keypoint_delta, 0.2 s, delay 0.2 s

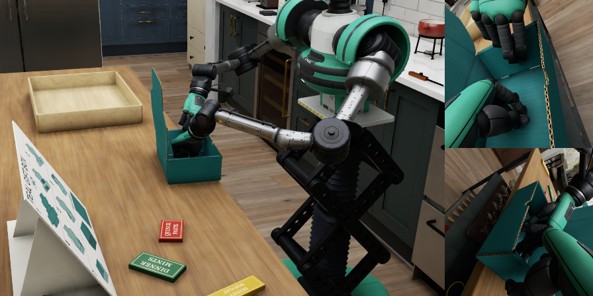R -90 655 1638, -41 91 -9, 20 -1 -98, 35, tips 15 22 124, 23 72 125, 6 72 125, -10 40 66, -21 39 60. L -72 691 1504, 3 100 -1, 61 -3 -79, 0, tips 15 -63 117, 23 -43 119, 4 -45 120, -10 -42 60, -21 -41 54. Base. Camera 1552, 1 39 92, 100 -2 0

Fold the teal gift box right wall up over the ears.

R490502495520506480507508541t502520495i500489498m499491497r500500496l501501496 L500506500501499499501500499t502490493i499505500m499507497r500500499l500500499 B500500500
